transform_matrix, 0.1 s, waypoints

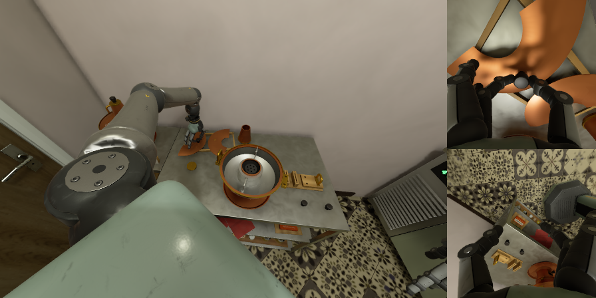R 507 -337 216, 0 0 -100, -99 16 0, 66, tips 0 -42 145, 23 103 129, 0 41 147, -23 102 130. L 499 637 47, -1 0 -100, 99 -13 -1, 20, tips 0 20 144, 23 -77 145, 0 -18 145, -23 -79 145. Base. Head 43 49. Camera 112 53 729, 48 45 -75, 68 -73 0
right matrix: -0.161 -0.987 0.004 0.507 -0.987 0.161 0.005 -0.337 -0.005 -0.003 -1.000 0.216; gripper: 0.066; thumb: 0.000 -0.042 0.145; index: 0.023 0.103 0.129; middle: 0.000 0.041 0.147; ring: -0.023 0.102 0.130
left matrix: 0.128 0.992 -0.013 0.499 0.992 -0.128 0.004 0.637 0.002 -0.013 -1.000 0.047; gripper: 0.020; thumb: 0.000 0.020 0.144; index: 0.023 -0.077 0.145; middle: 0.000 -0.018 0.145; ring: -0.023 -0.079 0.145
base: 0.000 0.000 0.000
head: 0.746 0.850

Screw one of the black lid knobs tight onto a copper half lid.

right matrix: -0.161 -0.987 0.003 0.507 -0.987 0.161 0.004 -0.336 -0.005 -0.003 -1.000 0.216; gripper: 0.067; thumb: 0.000 -0.043 0.145; index: 0.023 0.102 0.129; middle: 0.000 0.043 0.147; ring: -0.023 0.101 0.130
left matrix: 0.220 0.975 -0.012 0.498 0.975 -0.220 0.004 0.638 0.001 -0.012 -1.000 0.043; gripper: 0.006; thumb: 0.000 -0.001 0.135; middle: 0.000 0.013 0.130; ring: -0.023 -0.078 0.145
base: 0.000 0.000 -0.001
head: 0.740 0.849
